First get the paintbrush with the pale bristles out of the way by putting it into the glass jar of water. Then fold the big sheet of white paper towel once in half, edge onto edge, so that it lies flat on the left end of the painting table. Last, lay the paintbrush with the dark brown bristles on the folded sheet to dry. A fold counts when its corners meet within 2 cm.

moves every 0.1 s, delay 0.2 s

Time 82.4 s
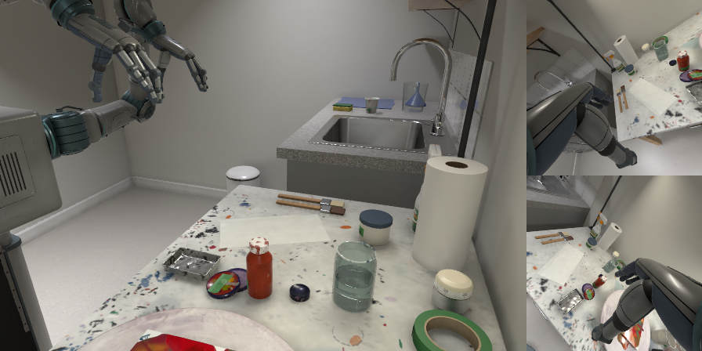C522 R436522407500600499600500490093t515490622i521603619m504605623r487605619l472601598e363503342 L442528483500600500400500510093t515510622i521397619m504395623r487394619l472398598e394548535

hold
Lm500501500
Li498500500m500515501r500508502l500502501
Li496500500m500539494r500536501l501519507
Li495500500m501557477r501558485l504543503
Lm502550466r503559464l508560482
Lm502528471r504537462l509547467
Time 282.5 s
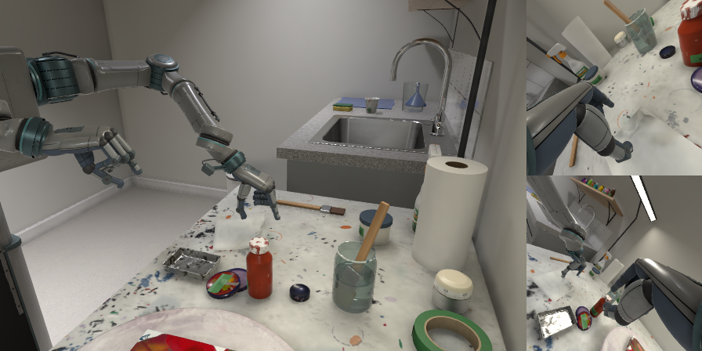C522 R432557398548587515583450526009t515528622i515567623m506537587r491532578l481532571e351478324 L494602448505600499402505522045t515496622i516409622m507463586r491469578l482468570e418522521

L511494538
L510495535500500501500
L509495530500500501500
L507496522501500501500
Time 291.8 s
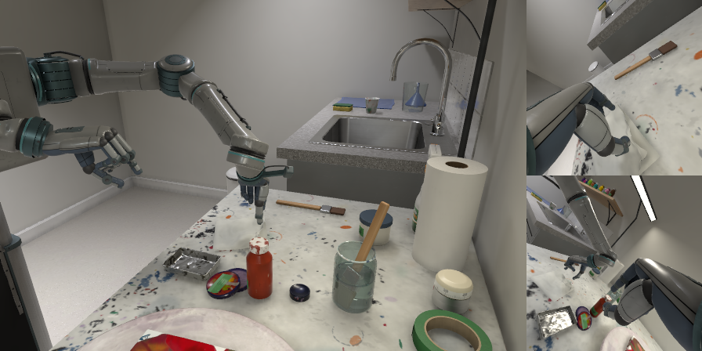C522 R432557398548587515583450526009t515528622i515567623m506537587r491532578l481532571e351477324 L493603447500600500495500400033t515488622i515417623m506464587r491469578l482468570e440521483

L499511495500495500500
L500509497500498500500
L501505499
hold
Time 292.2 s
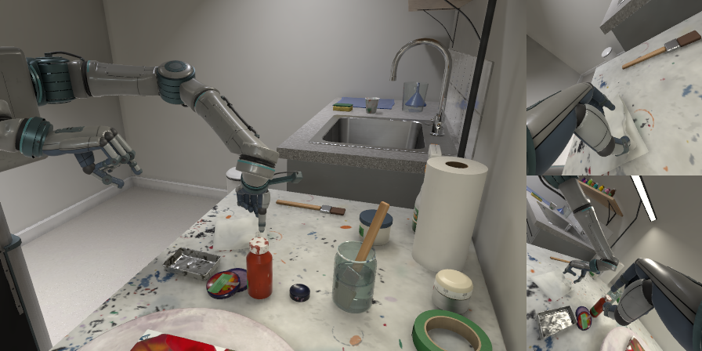C522 R432557398548587515583450526009t515528622i515567623m506537587r491532578l481532571e351478324 L492607444500600500514500401033t515488622i515417623m506464587r491469578l482468570e442525477

L500501500
hold
hold
hold
hold
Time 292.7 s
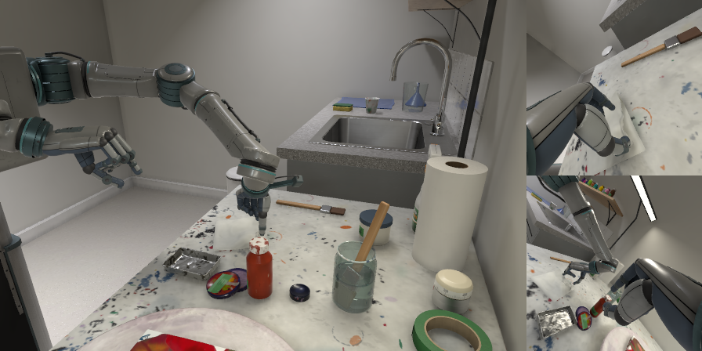C522 R432557398548587515583450526009t515528622i515567623m506537587r491532578l481532571e351478324 L492608443500600500515500401033t515488622i515417623m506464587r491469578l482468570e442526476

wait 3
L501500501
L501501501
L501503500
L501504499501500501500
L502505499
L502506499
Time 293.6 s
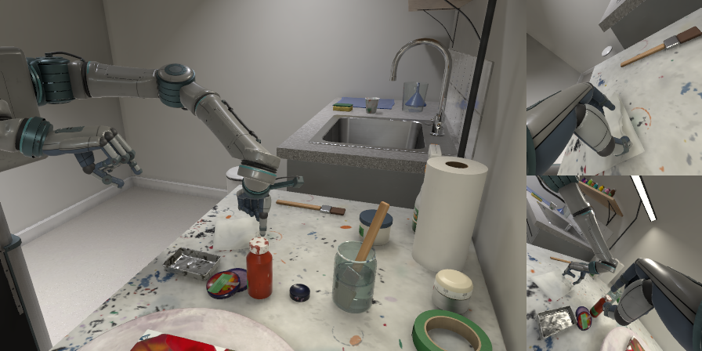C522 R432557398548587515583450526009t515528622i515567623m506537587r491532578l481532571e351478324 L493609443500600500515500401033t515488622i515417623m506464587r491469578l482468570e442526475

L502506499
L502505499
L502504499501500500500
L502504498
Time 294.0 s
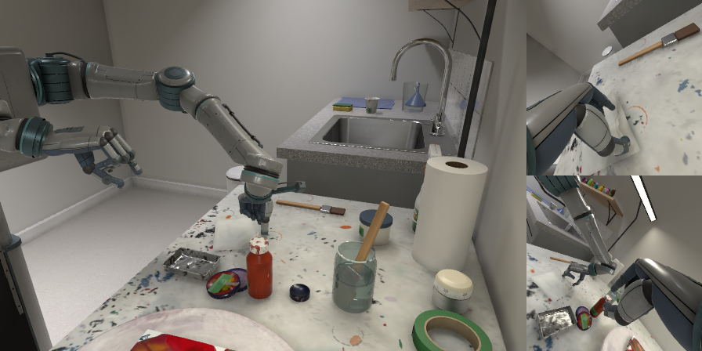C522 R432557398548587515583450526009t515528622i515567623m506537587r491532578l481532571e351478324 L494611443499600501515501401033t515488622i515417623m506464587r491469578l482468570e442528473

hold
L500502499
L500501500
hold
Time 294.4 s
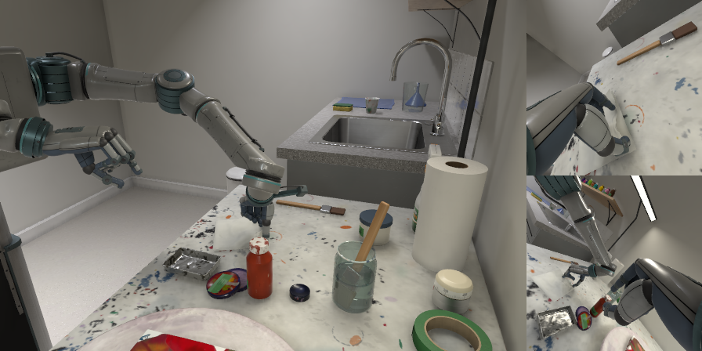C522 R432557398548587515583450526009t515528622i515567623m506537587r491532578l481532571e351478324 L494613442499600502515502401033t515488622i515417623m506464587r491469578l482468570e442529471

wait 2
L500501500
L500503500
L500505500
L500506500
L500505500
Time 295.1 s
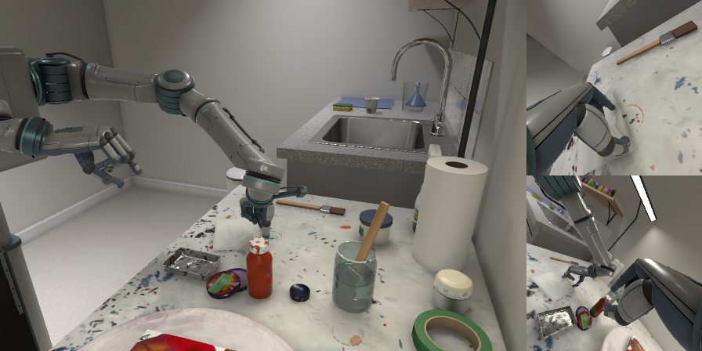C522 R432557398548587515583450526009t515528622i515567623m506537587r491532578l481532571e351478324 L494613442499600502515502401033t515488622i515417623m506464587r491469578l482468570e442529470

L500500500
hold
hold
hold
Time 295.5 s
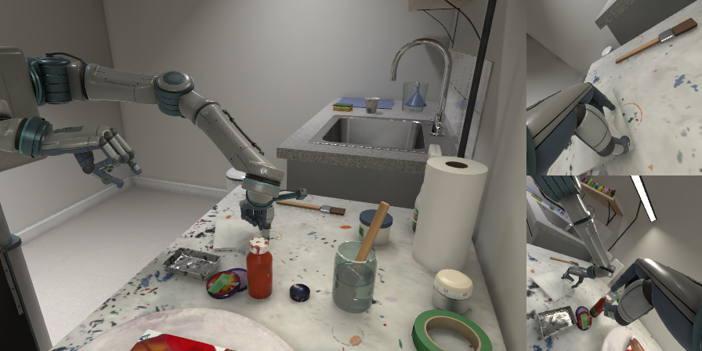C522 R432557398548587515583450526009t515528622i515567623m506537587r491532578l481532571e351478324 L494615442499600502515502401033t515488622i515417623m506464587r491469578l482468570e442530470

hold
hold
hold
hold
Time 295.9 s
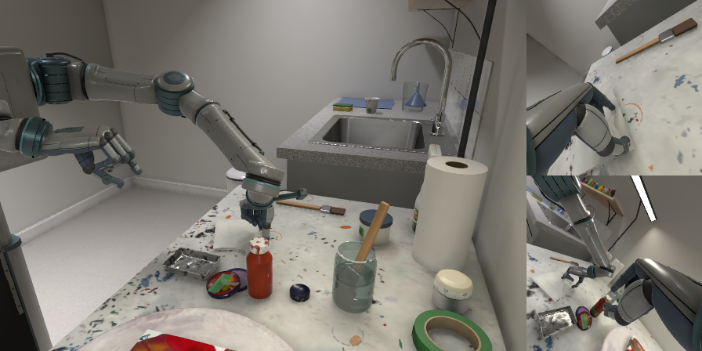C522 R432557398548587515583450526009t515528622i515567623m506537587r491532578l481532571e351478324 L494615442499600502515502401033t515488622i515417623m506464587r491469578l482468570e442530470

Lt500502500i500498500
Lt500510500i500492499
Lt500511500
L500501500t500510499
Lt500506499
hold
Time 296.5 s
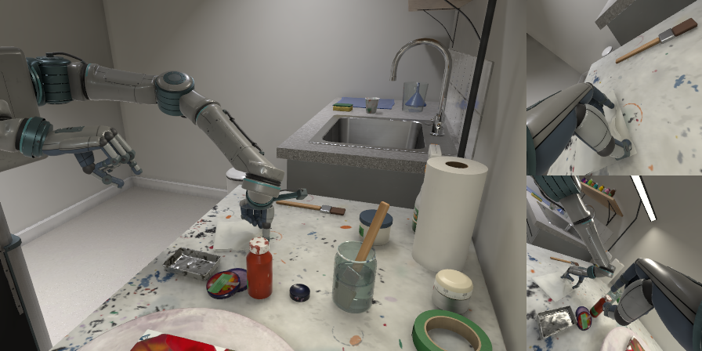C522 R432557398548587515583450526009t515528622i515567623m506537587r491532578l481532571e351478324 L494615442499600502515502401044t515496622i515410622m506464587r491469578l482468570e442530470

Lt500496501i500504501m500500499l501500500
Lt500490501i500509501m500501496r500501496l501501497
Lt501488501i501510501m500502496l502501496
Lt501489500i501508501m500502496r500501496
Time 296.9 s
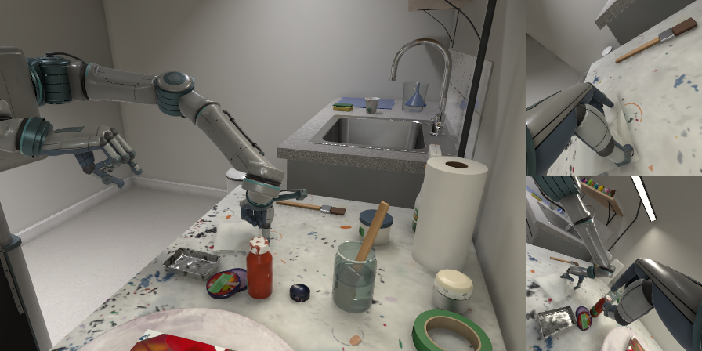C522 R432557398548587515583450526009t515528622i515567623m506537587r491532578l481532571e351478324 L494615442499600502515502401049t515500621i515410622m506464587r491469578l482468570e442530470

Lt500492500i500505501m500502496r500501496l502501496
Lt500496500i500502500m500502496r500501496l501501496
Lt500499500i499499500m500501496r500501496l501500497
Lt500501500m500500498r500500497l500499500
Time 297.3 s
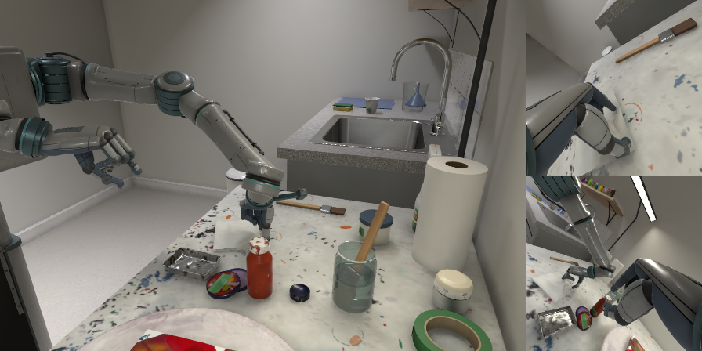C522 R432557398548587515583450526009t515528622i515567623m506537587r491532578l481532571e351478324 L494615442499600501515502401031t515489622i516420623m506466582r492470574l483469566e442530470

Lm500499501r500499500l500499502
Li501498500m500499503r500499501l500499504
Li502496500
hold
Li502496500
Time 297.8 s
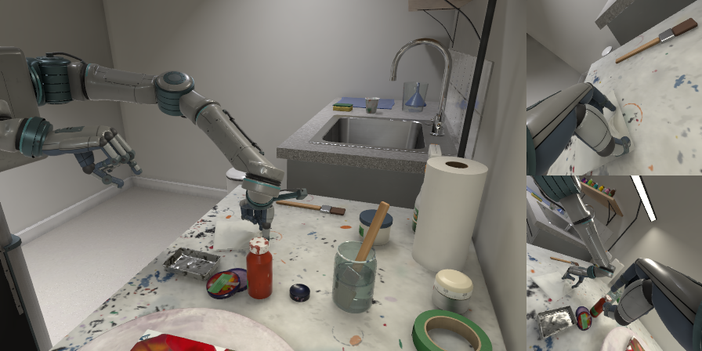C522 R432557398548587515583450526009t515528622i515567623m506537587r491532578l481532571e351478324 L494615442499600502515502401032t515489622i516418623m506466581r492470573l483469565e442530470

Li502496500
hold
Li502497500
Li502497500
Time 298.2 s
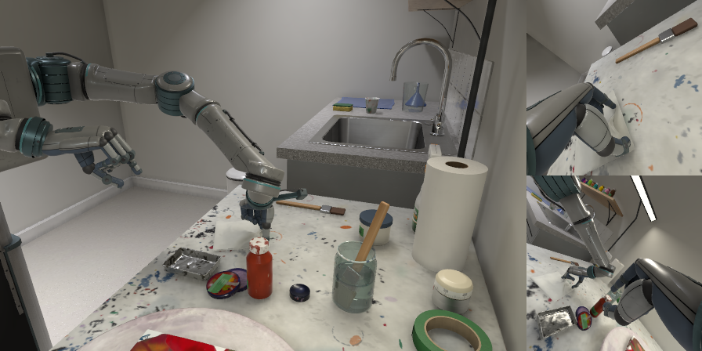C522 R432557398548587515583450526009t515528622i515567623m506537587r491532578l481532571e351478324 L494615442499600502515502401034t515489622i518414623m506466581r492469573l483468565e442530470

Li502497500
Lt500499500i501497500
Li500497499
Li500497499
Li500497499
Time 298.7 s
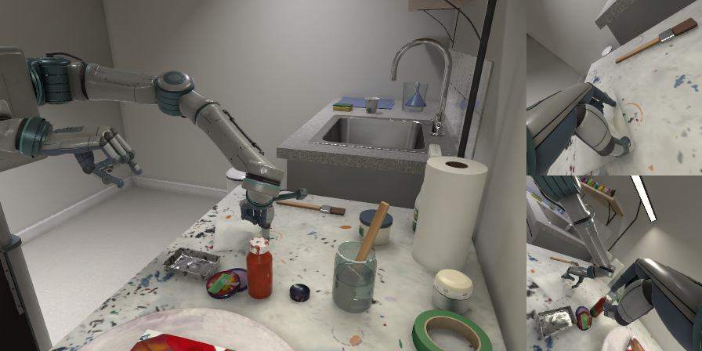C522 R432557398548587515583450526009t515528622i515567623m506537587r491532578l481532571e351478324 L494615442499600502515502401037t515489622i521409622m506466581r492469573l483468565e442530470

Li500496499
L500501501499500500500
L500501501498500499500
L500501501498500499500
hold
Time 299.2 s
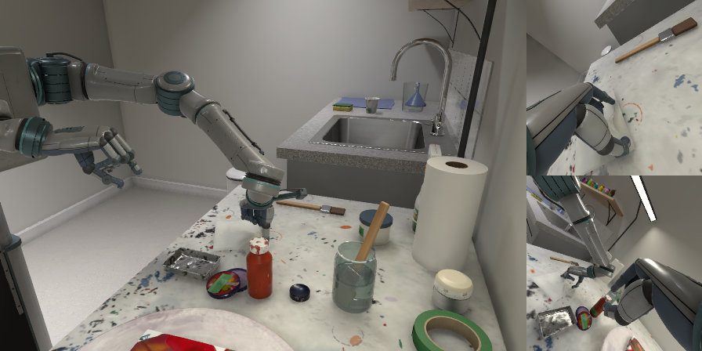C522 R432557398548587515583450526009t515528622i515567623m506537587r491532578l481532571e351478324 L494615442500600500515500401039t515489622i521404621m506466581r492469573l483468565e442530471

hold
Li500498499
Li500495498
Li500495498
Li500495498
hold
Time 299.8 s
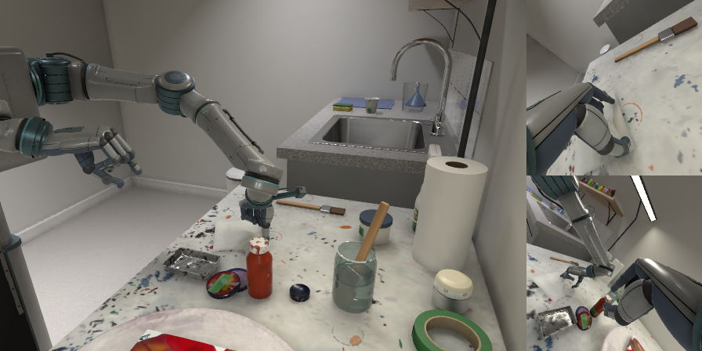C522 R432557398548587515583450526009t515528622i515567623m506537587r491532578l481532571e351478324 L494615443500600499515499401040t515489622i521402621m506466581r492469573l483468565e441530472

hold
Li500502501
Li500503501
Li500502501
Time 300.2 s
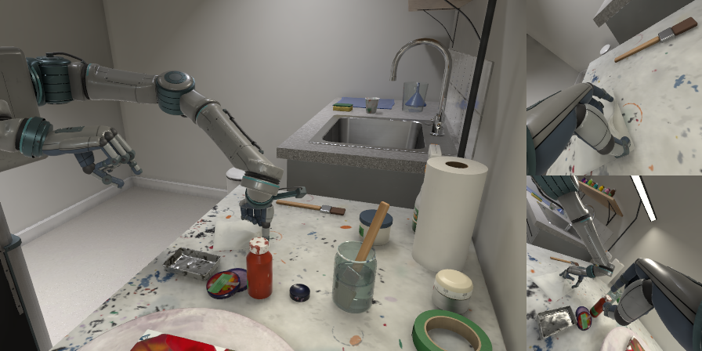C522 R432557398548587515583450526009t515528622i515567623m506537587r491532578l481532571e351478324 L494615443500600499515499401042t515489622i521397619m506466581r492469573l483468565e441530472

Li500499500
hold
Li500497499
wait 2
L500501500498500500500
L500502500496500500500
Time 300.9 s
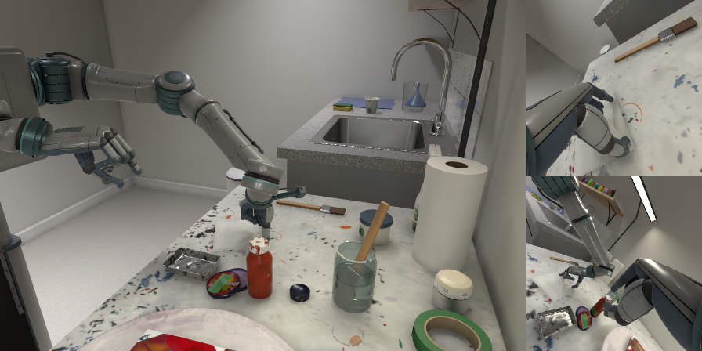C522 R432557398548587515583450526009t515528622i515567623m506537587r491532578l481532571e351478324 L494615443500600499515499401043t515489622i521397619m506466581r492469573l483468565e441530472

L500502501
hold
hold
Lt498512500
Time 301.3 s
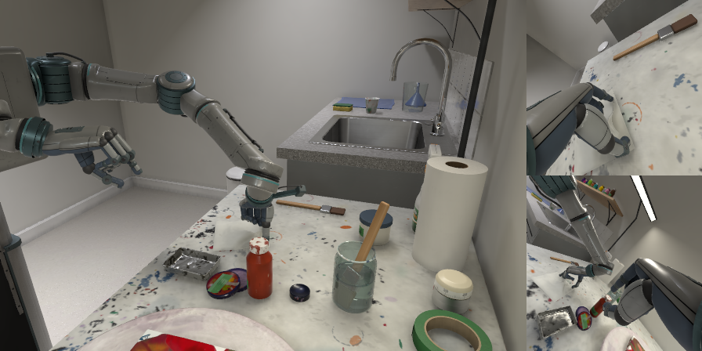C522 R432557398548587515583450526009t515528622i515567623m506537587r491532578l481532571e351478324 L494615443500600495515495401043t515489622i521396619m506466581r492469573l483468565e441530474

Lt498514500
Lt498513500
Lt499509500
hold
hold
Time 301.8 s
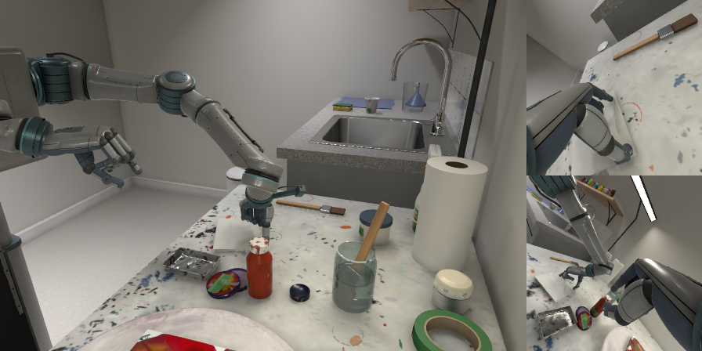C522 R432557398548587515583450526009t515528622i515567623m506537587r491532578l481532571e351478324 L494616443500600495515495401055t513501622i521396619m506466581r492469573l483468565e441530474

hold
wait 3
L500499500
L500496499
L501494498
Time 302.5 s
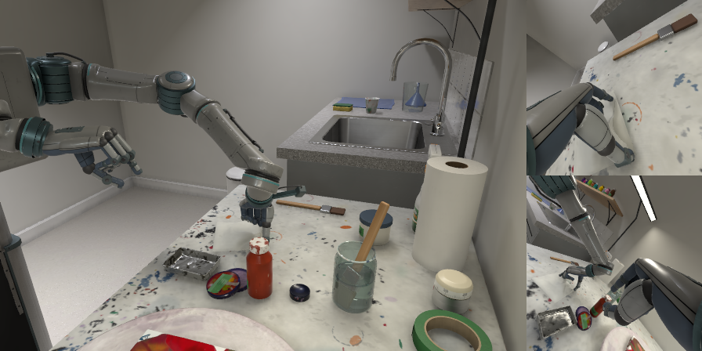C522 R432557398548587515583450526009t515528622i515567623m506537587r491532578l481532571e351478324 L494616443500600496515496401060t513506622i521396619m506466581r492469573l483468565e441530474

L501490497
L501486498
L502484503500502499500
L502489504
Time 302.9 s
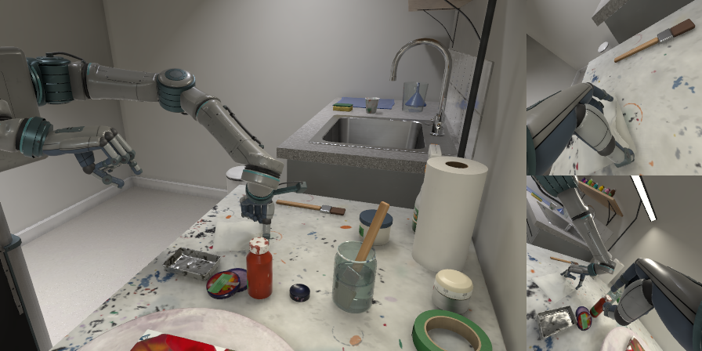C522 R432557398548587515583450526009t515528622i515567623m506537587r491532578l481532571e351478324 L495612442500600495514495401060t513506622i521396619m506466581r492469573l483468565e441529474

hold
hold
L501498502
L503495506500501500500
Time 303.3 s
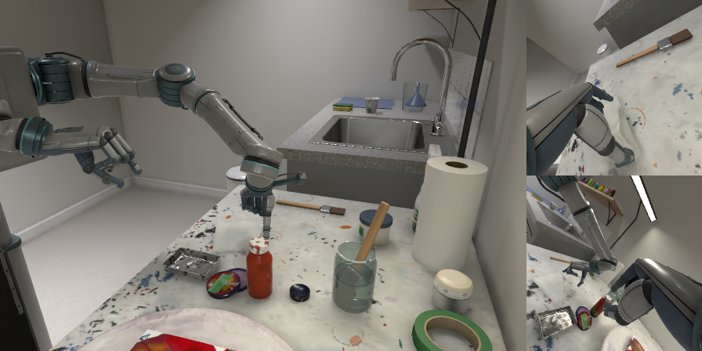C522 R432557398548587515583450526009t515528622i515567623m506537587r491532578l481532571e351478324 L495608443501600495513495401060t513506622i521396619m506466581r492469573l483468565e441526476

L507492515499503498500
L511490523499505496500
L515491532498508493500
L519493538497511491500
